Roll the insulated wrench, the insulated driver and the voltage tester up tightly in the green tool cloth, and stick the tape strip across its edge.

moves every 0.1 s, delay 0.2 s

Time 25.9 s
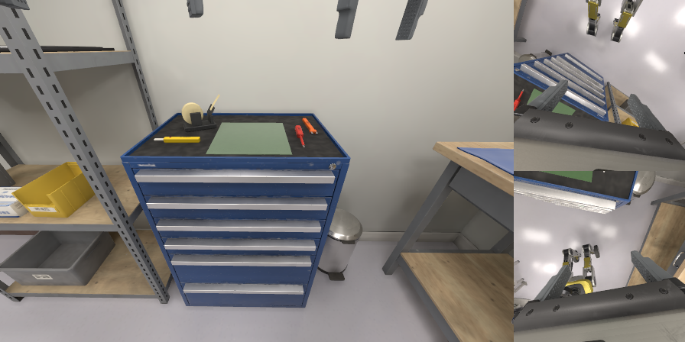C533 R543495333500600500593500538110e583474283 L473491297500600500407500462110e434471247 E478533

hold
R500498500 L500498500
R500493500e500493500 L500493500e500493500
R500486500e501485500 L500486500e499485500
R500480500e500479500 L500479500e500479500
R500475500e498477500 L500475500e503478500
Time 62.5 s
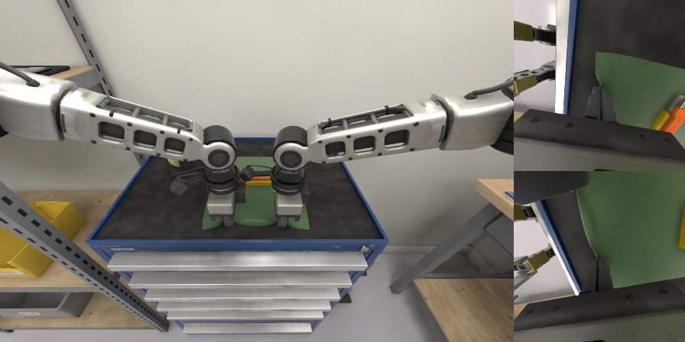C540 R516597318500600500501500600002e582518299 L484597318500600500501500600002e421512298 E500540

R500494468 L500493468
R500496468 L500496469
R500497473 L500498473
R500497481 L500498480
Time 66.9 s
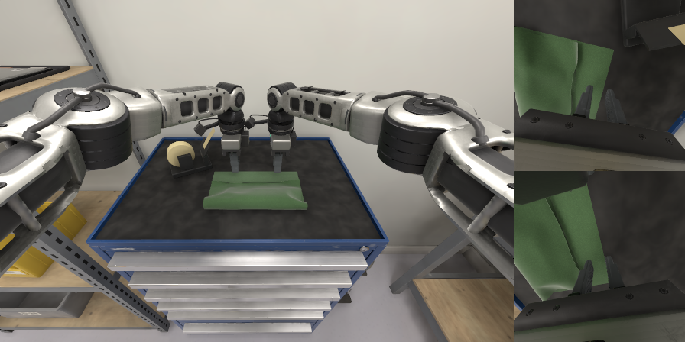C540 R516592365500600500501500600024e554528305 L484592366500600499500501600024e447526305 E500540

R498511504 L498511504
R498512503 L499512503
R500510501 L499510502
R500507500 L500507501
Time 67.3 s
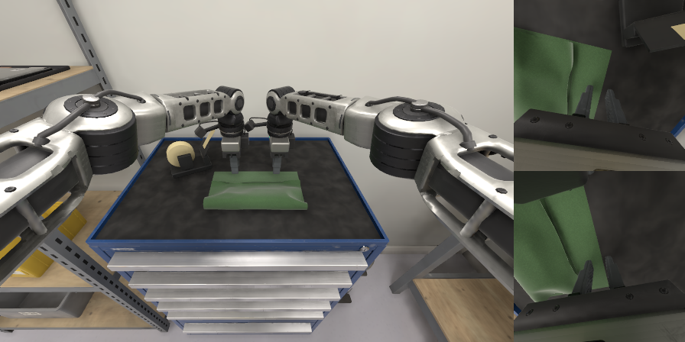C540 R516595367500600500501500600024e552530305 L484595367500600499500501600024e448528305 E500540

R500505500500500500494 L501505500501500500494
R500503499 L501503498
R500503497500500500494 L500503497500500500494
R500503496 L499503497
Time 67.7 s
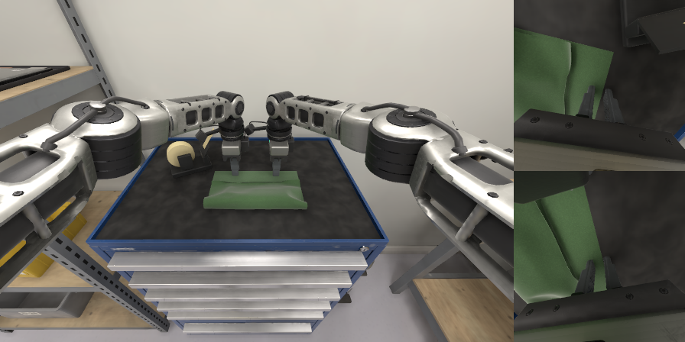C540 R516597367500600500501500600018e551532305 L484597367500600500500500600017e449530305 E500540

R500503497500500500497 L499503497499500500496e497496501
R500503497 L499503496
R501503496500500500495 L500503496500501501495
R501503496 L500503496
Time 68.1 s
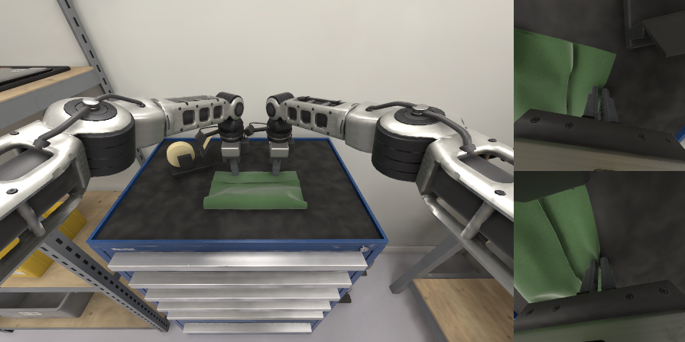C540 R516598365500600500501500600007e553532305 L483598366500600500500500600006e447530305 E500540

R501503497 L500503496500500500500
R500503498
hold
R500503499 L500503499499500500500
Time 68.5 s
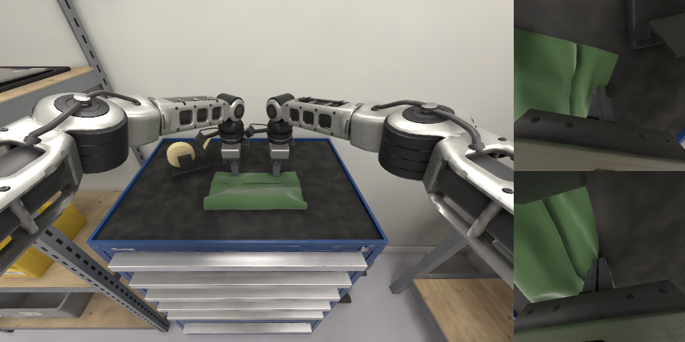C540 R516598364500600500501500600002e556531305 L484598364500600501501499600000e445528305 E500540

hold
L500502499499500500506
L500499500
L500495501499500500526
L500493505500500500500
L500494507
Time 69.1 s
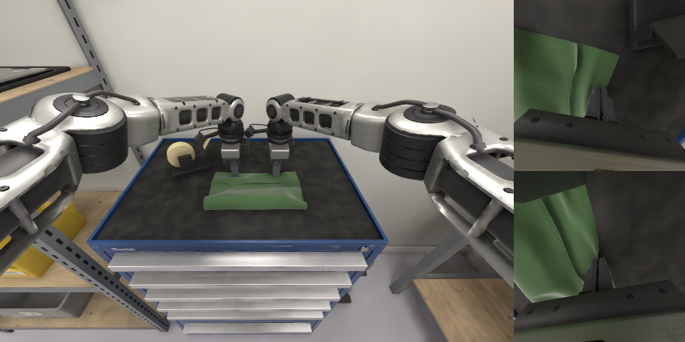C540 R516598364500600500501500600002e556531305 L484598364500600500501500600002e445528305 E500540

L500497505
hold
hold
hold
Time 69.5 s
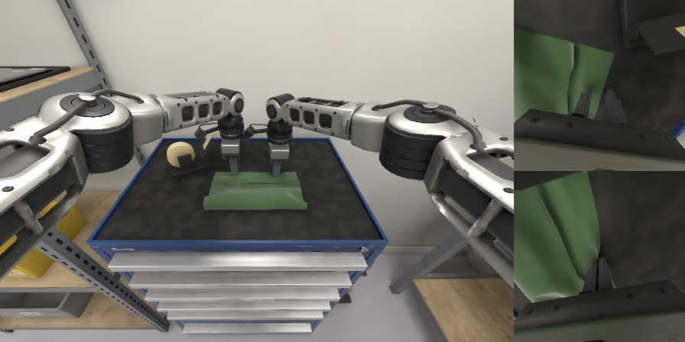C540 R516598364500600500501500600002e556531305 L483595366500600500501500600026e447528305 E500540

L500504503
L500507504
L500508503
L500507502
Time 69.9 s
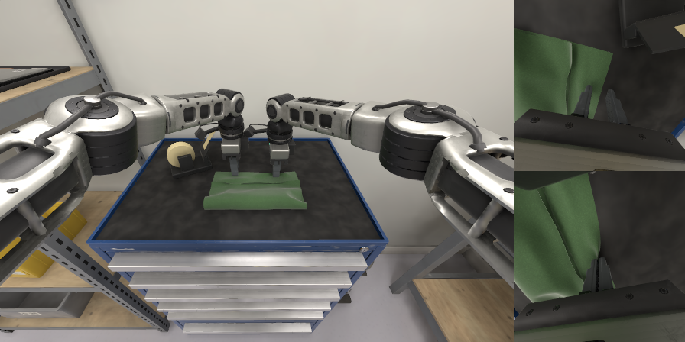C540 R516598364500600500501500600002e556531305 L484596367500600500501500600026e448529305 E500540

L500505501
L500504500500500500494
L500504499
L500504498500500500489
